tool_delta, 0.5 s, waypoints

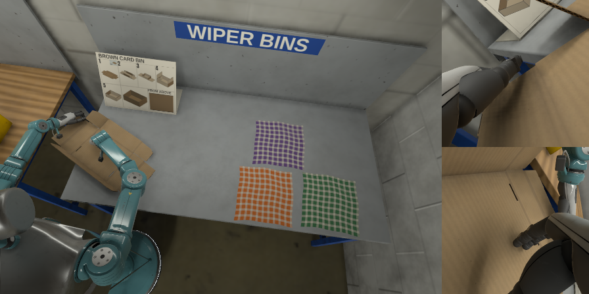R -558 1136 556, 15 96 22, -93 6 36, 96, tips 15 -13 123, 21 98 126, 4 106 125. L -760 1193 716, 17 97 15, -39 21 -90, 0, tips 64 -96 80, 23 -80 105, 5 -84 111. Base. Camera 1978, 4 90 44, 100 -5 0

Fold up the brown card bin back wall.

R502499505502500499499t500500500i501497501m500500500 L488539491500499494500t500500500i501500500m500500500 B500500500
